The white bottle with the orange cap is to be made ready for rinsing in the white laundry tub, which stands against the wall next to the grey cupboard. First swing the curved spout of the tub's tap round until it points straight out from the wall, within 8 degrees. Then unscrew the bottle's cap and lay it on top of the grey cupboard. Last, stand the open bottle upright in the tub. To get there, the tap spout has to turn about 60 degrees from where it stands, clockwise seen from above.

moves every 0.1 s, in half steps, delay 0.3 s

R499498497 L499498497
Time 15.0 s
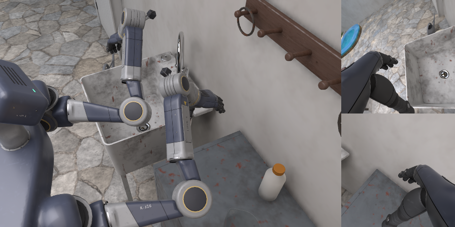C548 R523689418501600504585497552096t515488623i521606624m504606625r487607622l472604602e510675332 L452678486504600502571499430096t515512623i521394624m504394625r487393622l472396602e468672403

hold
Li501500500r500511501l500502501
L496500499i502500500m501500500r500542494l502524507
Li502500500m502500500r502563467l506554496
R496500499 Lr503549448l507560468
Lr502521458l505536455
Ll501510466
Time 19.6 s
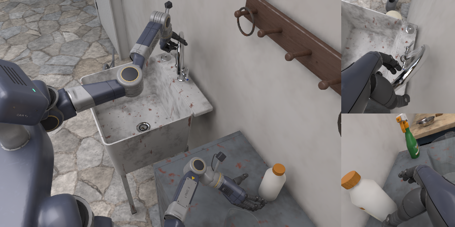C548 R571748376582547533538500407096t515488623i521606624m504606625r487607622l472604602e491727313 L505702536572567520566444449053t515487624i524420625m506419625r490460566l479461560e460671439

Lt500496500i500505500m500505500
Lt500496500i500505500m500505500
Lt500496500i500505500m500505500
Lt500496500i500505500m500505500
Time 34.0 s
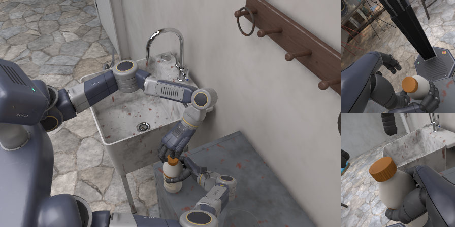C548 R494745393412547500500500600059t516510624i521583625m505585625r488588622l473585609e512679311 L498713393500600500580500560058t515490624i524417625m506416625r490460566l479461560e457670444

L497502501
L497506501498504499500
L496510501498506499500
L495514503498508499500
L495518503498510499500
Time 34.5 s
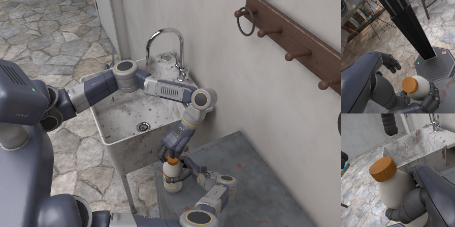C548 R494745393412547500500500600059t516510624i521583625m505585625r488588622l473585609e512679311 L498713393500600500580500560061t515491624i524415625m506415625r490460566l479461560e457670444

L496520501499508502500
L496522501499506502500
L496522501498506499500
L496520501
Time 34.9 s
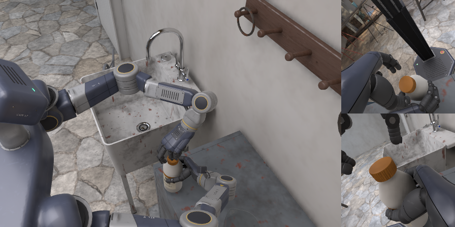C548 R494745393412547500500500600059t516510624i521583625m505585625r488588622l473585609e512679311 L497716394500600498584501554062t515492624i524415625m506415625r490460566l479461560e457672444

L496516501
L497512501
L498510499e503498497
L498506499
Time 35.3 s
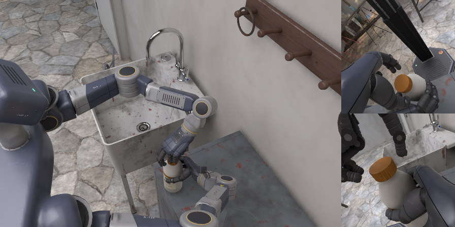C548 R494745393412547500500500600059t516510624i521583625m505585625r488588622l473585609e512679311 L497721394499600498586502552062t515492624i524415625m506415625r490460566l479461560e458675444

L498500499
hold
hold
Rt502545488i499475496m499485497r500493500l501497501 L496500501t500494500i500506500m500505500
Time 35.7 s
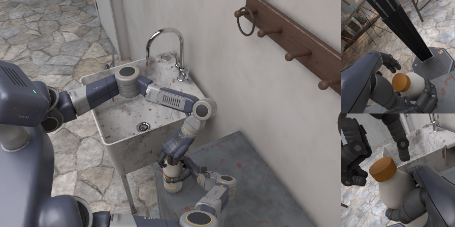C548 R494745393412547500500500600059t516510624i521583625m505585625r488588622l473585609e513680311 L497723394499600498586502552062t515492624i524415625m506415625r490460566l479461560e458675444

hold
Rt502546488i499474496m500484497 Li500505500m500505500
Rt502546487l501498500 Lt500496500i500505500m500505500
Lt500496500i500505500m500505500
Lt500496500i500505500m500505500
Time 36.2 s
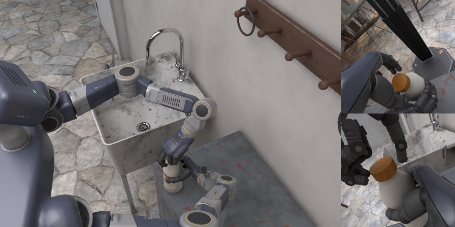C548 R494745393412547500500500600059t516510624i521583625m504585625r487588622l473584610e513680311 L497723394499600498586502552051t515486624i524421625m506419625r490460566l479461560e458675444

Lt500496500i500505500m500504500
Lt500496500i500504500m500504500
Lt500496500i500504500m500504500
Lt500496500i500502500m500504500
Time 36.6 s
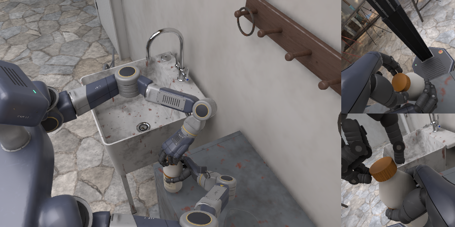C548 R494745393412547500500500600059t516510624i521583625m504585625r487588622l473585609e513680311 L497723394499600498586502552041t515482624i524427625m506426625r490460566l479461560e458675444

Lm500501500
Lt502480495i499510498m500508497r500500498l500500498
Lt504464488i498518495m499516494r500500497l501500497
Lt505458482i497522493m499520492r500500497
Lr500500497l501499497
Lt504458482i497524492m500522491r500500497
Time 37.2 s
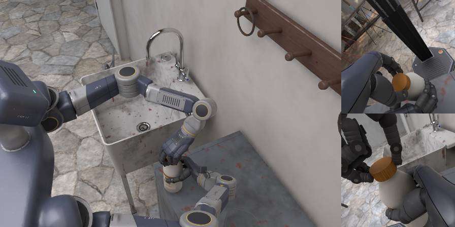C548 R494745393412547500500500600059t516510624i521583625m504585625r487588622l473585609e513680311 L497723394499600498586502552034t515478624i524430625m506429625r490460565l478461558e458675444

R498498499500502500500 L496498499500496500500r500500497l500500498
R498498499500504500500 L496498499500486500500r500500497l500500498
R498498499500506500500 L496500499500472500500
R497498501500510500500 L496500499500458500500t506458481r500499497l500499498
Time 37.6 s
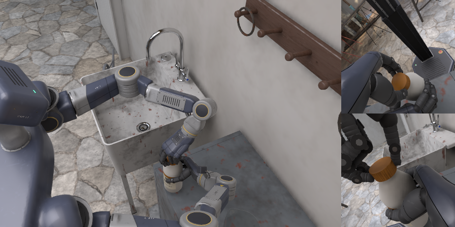C548 R494745393412547500500500600059t516510624i521583625m504585625r487588622l473585609e513679311 L497723394499600498585502552032t515477624i524430625m506430625r490460561l479460555e458675444

R497498501500514500500 L496498501500444500500e470504543
R496498501498516499500 L497498501500430500500t513458482l500499498
R494500500498518499500 L498500499500422500500t519458482i497520493m498524490r499499499
R494502498498518499500 L500498500500418500500t525458482i496518494l500499499e442504558
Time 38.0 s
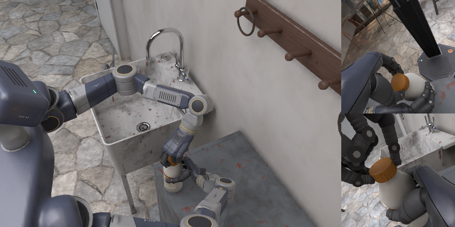C548 R494745393412547505506500600059t514509624i521582625m505585625r488588622l473585609e513679308 L497724394499600498570502572031t506476623i524432625m507429625r491459558l479459553e455677448

R498500499500520500500t507542489i499479497r501493499l500494501 L499496502500416500500t528458482m496525490r499498499
R496500499501522498500 L501496503500416500500t533458482m495526489e438488550
R495500496501522498500t509543489 L501496503500414500500
R497498497500522500500 L497500503502416501500t524456479i496521492m499524490e448462534
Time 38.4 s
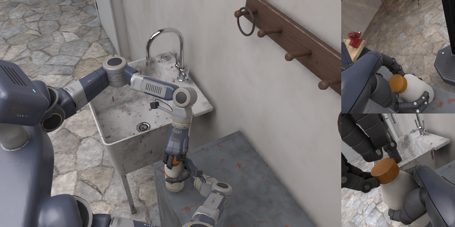C548 R494745394413547516519500598054t512512623i521579625m505583625r488588622l473587609e512678302 L497724393499600498512502599026t494473621i525437624m510428625r490458556l478458551e441678463

R501498498500522500500t504544488i499479496m500488497r500493500 L493502502502418501500t508457480i497525491m500520491
R505496497500520500500 L492500500502422501500t499458482m500518492e470426509
R507496498500520500500 L492500498502426501500t495459482e483396493
R506498500500518500500 L492502498501432503500e497412482
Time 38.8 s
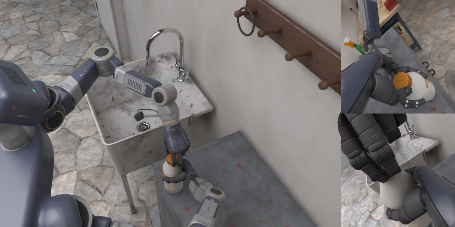C548 R493746394416548527531500595055t516511624i521579625m505582625r488586621l473585609e511678296 L498723394500600498457502590030t528476624i522429626m505433625r490457556l478458551e432673470

R504498499499516502500 L494502498501436503500t495459482m501517492e506462487
R504498499499516502500 L494502498501434503500e522512490
R502498501499516502500 L496502501501428503500e535532488
R502498501500518500500 L496500501501422503500t497459482m501519491
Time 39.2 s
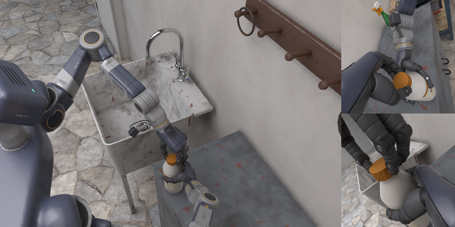C548 R493745395422548539545500590054t516511624i521579625m504582625r488586621l473585609e509679289 L497723394500600497413502549030t525476624i522429626m504432625r490457556l478458551e427654469

R503498499500518500500 L496500499503420503500
R501496496499518502500 L499500497504420501500
R501498498499518502500 L498500499504420501500e568488437
R500498500500518500500 L497500503503418503500
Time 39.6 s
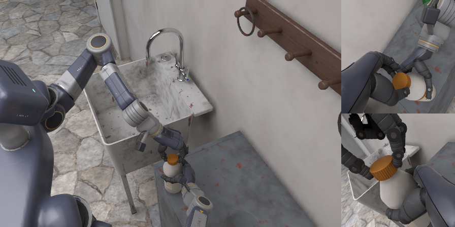C548 R494745395427548549556499583054t517511624i521579625m504582625r488586622l473585609e507682283 L497723394500600497400500494031t519476624i523429626m504431625r490457556l478458551e437657464

R498498499500518500500 L497500503503418503500t500460482m501521491e562498429
R498498499500518500500 L497500503503420503500e552490428
R498496499500518500500 L497500503503420503500
R499496497502518501500 L496500501504420501500e537494436
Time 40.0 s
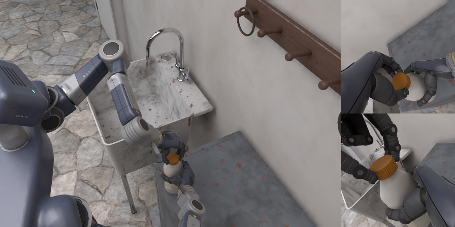C548 R494746396435548558567500575054t517511624i521579625m504582625r488586622l473585609e505686278 L497723393500600497423498437031t518476624i523429626m504430625r490457556l478458551e450655450

R499498497502518501500 L495500503504420501500e526474435
R501496498500518500500t502544488 L497500503501420503500e520478441
R501496498500518500500 L497500503501420503500e517484447
R498498499502518501500 L495500503501424503500e511482451
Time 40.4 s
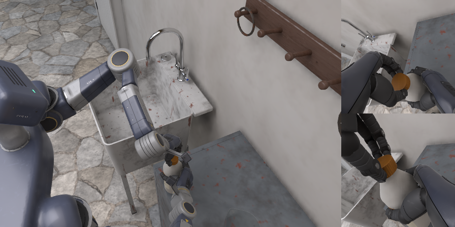C548 R494746396442549566575499566054t517511624i521579625m504582625r488586622l473585609e502690274 L497723393500600498466498406032t515477624i523430626m505430625r490457556l478458551e457654439

R498498499502516501500 L495498503502432501500e506482460
R500496500502512501500 L497494503502444501500
R500496500502510501500 L497490503500458500500e505498485
R500500500499506502500 L497490503499474502500e500490485
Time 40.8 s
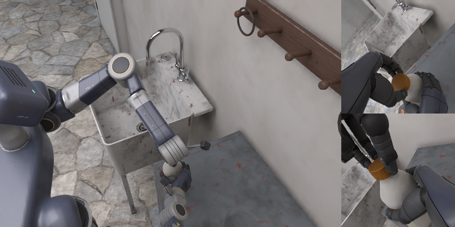C548 R495746396453549573584499555054t516511624i521579625m504582625r488586622l473585609e495701269 L497723393500600499531499405032t514477624i523431625m505431625r490457556l478458551e461648425

L497488503500488500500e497486491
R498500499500502500500 L497488503e495488496
Le498494499
L495496503
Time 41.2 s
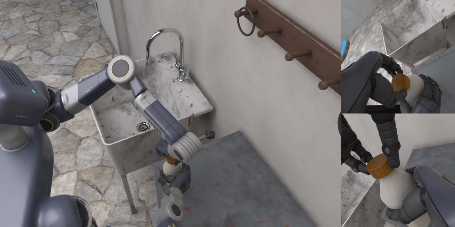C548 R495745396456549575586500551054t516511624i521579625m504582625r488586622l473585609e493704269 L497721394499600499551500414032t514477624i523431625m505431625r490457556l478458551e461647423

hold
hold
hold
L497494501t502464487i498519494m501518493
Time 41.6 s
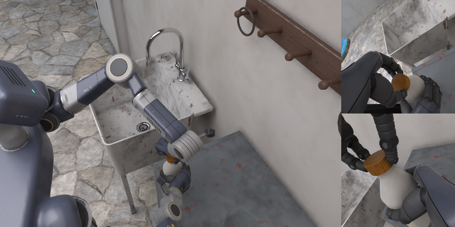C548 R495745396457549576587499550054t516511624i521579625m504582625r488586622l473585609e492704268 L497720394500600499552499414032t514477624i523431625m505430625r490457556l478458551e461645422

Rt501544488l501496500 L497490501t501470490i498517495m501515494
L502486507t501473492i499515496m501513495
L510482514498506499500t503476493i498513496m501512495
Rl501495501 L523482526498514499500t504478495i498512497m501511496
L536484540500520500500t504479495i498511497
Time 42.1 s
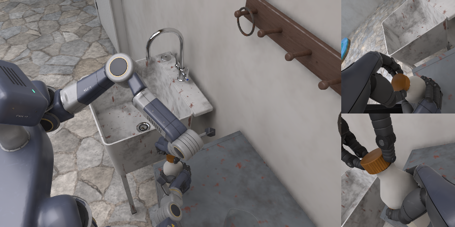C548 R495745396457549576587499550054t516511624i521579625m504582625r488586622l473584609e492704268 L497718394499600499551500414032t512478624i524431625m506430625r490457556l478458551e460645422

L549488553501526498500t504480495i498510497m500510497
L558494562501532498500m499509497
L560510565501536498500t504481496i498509497
L558526562501538498500
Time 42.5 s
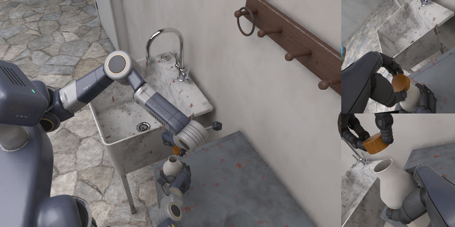C548 R495745396457549576587499550054t516511624i521579625m504582625r488586622l473584609e492704268 L506714402499600499538499408033t512479624i524432625m507430625r490457556l478458551e459644425

L552546556501538496500
L544564547501538496500
L534580538501538498500t502482496
L528590532499538497500m500508497
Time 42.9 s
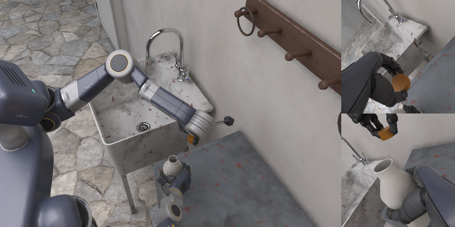C548 R495745396457549576587499550054t516511624i521579625m504582625r488586622l473584609e492704268 L518718414499600499514499401033t514479624i524431625m506430625r490457556l478458551e459646428

L525596529499538496500i499509498e504544520
L525596527499538496500
L523594526499536497500e500568527
L521592525499534497500e499570525
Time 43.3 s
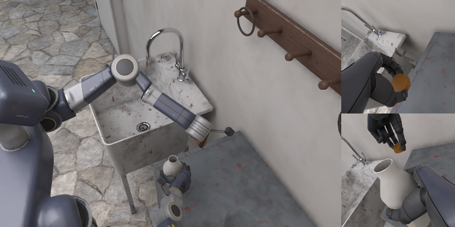C548 R495745396457549576587499550054t516511624i521579625m504582625r488586622l473584609e492704268 L527739424500600499482499402033t514479624i524431625m506430625r490457556l478458551e460657435

L517582520499528496500e498554514
L512568514501522496500e500552508
L508552509501514498500e498554506
L503540505498508499500
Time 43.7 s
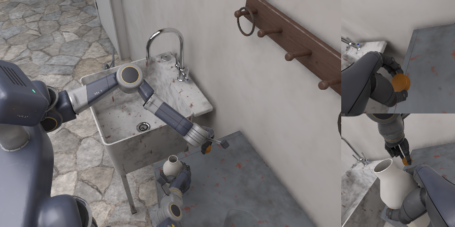C548 R495745396457549576587499550054t516511624i521579625m504582625r488586622l473584609e492704268 L532757429501600498460499408033t514479624i524431625m506430625r490457556l478458551e460668439

Rt500544488i500480497l502496500 L499530502
L498524499
L496520499501500498500
L496514501
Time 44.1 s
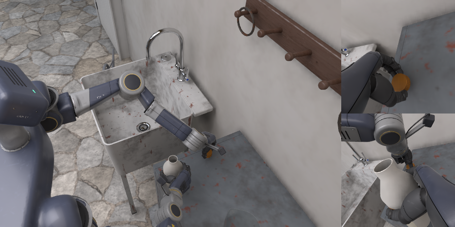C548 R495745396457549576587499550054t516511624i521579625m504582625r488586622l473585609e492704268 L534769430501600498451499413033t514479624i524431625m506430625r490457556l478458551e459679440

L498508499t503482496
L498504499
hold
Rl501494501
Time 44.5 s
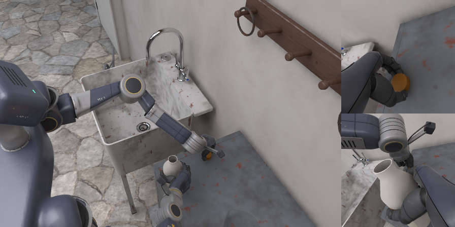C548 R495745396457549576587499550054t515511624i521579625m504582625r488586622l473585608e492704268 L534772430502600498451499413033t514479624i524431625m506430624r490457556l478458551e460681440

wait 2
Rt501542490i499481498l501495501 Lt502491498i499505499m500504499
Rt501540491i499482498m500489497 Lt500501500i500501500m500501500
Rt500538492i499483498r501494499 Lt500501500i500498500m500499500
Ri500483498l501496501 Lt500502500i500497500m500497500
Rt500537492m500490497 Lt500503500i500496500m500496500
Ri500484498 Lt500507500i500492500m500491500r500501502l500501501
Rr500494500l501497500 Lt501509500i500488500m500488500r501503503l500500503
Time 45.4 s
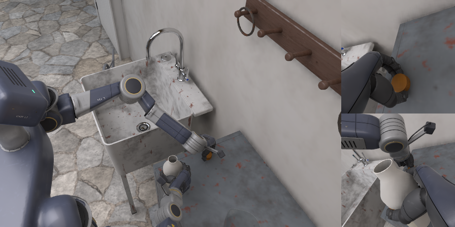C548 R495745396457549576587499550055t515511624i521579625m504582625r488586621l473585609e492704268 L535772431502600498451499413036t514481624i524430625m506430625r490457556l478458551e460681440

Rt501536493 Li500488500m500488501r500502506l500501503
Lt501502500i499491500m501491501r500501504l501502506
Li500499500
Rl501495501 L497498501t500499500i500503500r500500502l500500503
